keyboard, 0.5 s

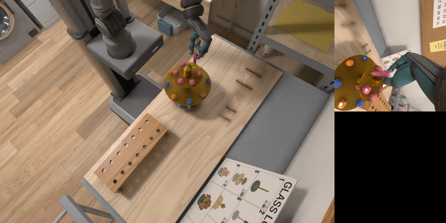R 51 546 432, -32 88 -35, 73 0 -68, 7, tips 13 26 104, 13 54 105, 6 38 52. Base. Camera 804, -8 92 38, 100 8 0

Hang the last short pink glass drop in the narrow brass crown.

> a1 f11 s3 x7
